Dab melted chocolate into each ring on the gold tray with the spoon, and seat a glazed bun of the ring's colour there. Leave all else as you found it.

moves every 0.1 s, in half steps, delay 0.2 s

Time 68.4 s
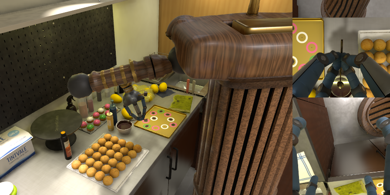C530 R674698600500600500400500491195t500390679i609500679m500609679r391500679e757637538 L485713563544585473516463409000t500508679i508500679m499490679r490498679e429621488

L484558507495500493500
L499558496
L501540496e506516511
L503520496
hold
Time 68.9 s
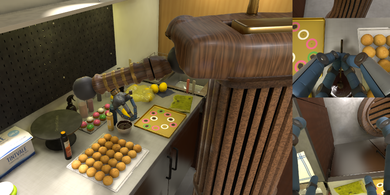C530 R674698600500600500400500491195t500390679i609500679m500609679r391500679e757637537 L478722567556576466509454412000t500508679i508501679m499490679r490498679e431629494

L500490500
L500476500
L504452499
L509430498
L545438501e491472504
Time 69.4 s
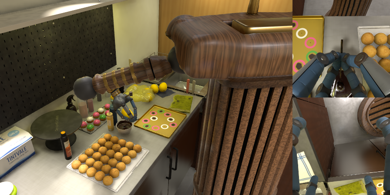C530 R674698600500600500400500491195t500390679i609500679m500609679r391500679e757637537 L478720567555577467510454412000t500508679i508501679m499490679r490498679e430627494

L590462508e501504516
L618482512e509532526
L626492513e512536539
L626498513e513534547
L626500511e516532554
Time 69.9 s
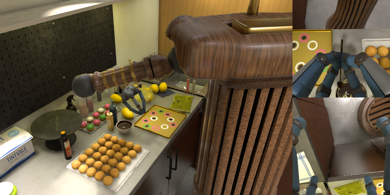C530 R674698600500600500400500491195t500390679i609500679m500609679r391500679e757637538 L498709569554577467510455411000t500508679i508501679m499490679r490498679e431628498

L620510510e519536559
L613522508e525542560
L575546505e525546540
L530568502e521542517
L504562499
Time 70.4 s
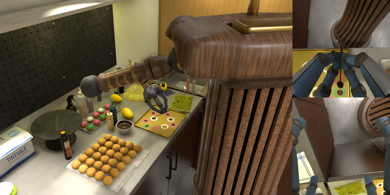C530 R674698600500600500400500491195t500390679i609500679m500609679r391500679e757637538 L531713573554577466509454412000t500508679i508501679m499490679r490498679e436638513

L498540498
L496520497
L498506498
hold
hold
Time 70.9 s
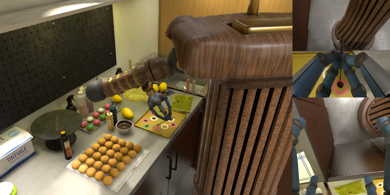C530 R674698600500600500400500491195t500390679i609500679m500609679r391500679e757637537 L532725573555576466510454412000t500508678i508501679m499490679r490498679e438643513

L500508498
L500518498
L501522496
L499520496
L498512498
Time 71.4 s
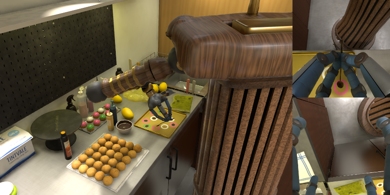C530 R674698600500600500400500491195t500390679i609500679m500609679r391500679e757637537 L532727573555577466510454412000t500508678i508501679m499490679r490498679e439645513

L500500498
L502486498m501528481
L508476502
L531474506
L559480512
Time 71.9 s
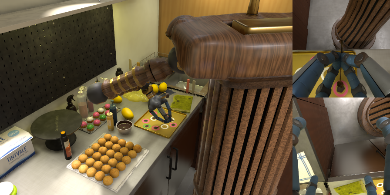C530 R674698600500600500400500491195t500390679i609500679m500609679r391500679e757637537 L533728573555577467510454412000t500508678i508501679m499490679r490498679e439645513

L567496513
L559514512e522518543
L536524505
L515524499
hold
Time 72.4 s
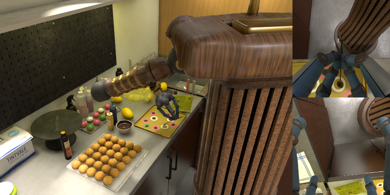C530 R674698600500600500400500491195t500390679i609500679m500609679r391500679e757637538 L547727577555577466510454412000t500508679i508501679m499490679r490498679e444648523

hold
L496488497
L496472499
L493450496
L486438487504500503500
